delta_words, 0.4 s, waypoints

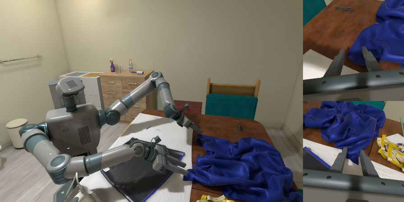R 137 627 669, 86 50 0, 0 0 -100, 41. L 288 609 1005, 74 64 21, 27 0 -96, 54. Camera 1446, -1 36 93, 100 4 0

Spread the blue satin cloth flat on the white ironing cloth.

R right 6 down 7 near 1 tipright 1 L right 6 away 3 tipnear 1 ccw 22 tipleft 3
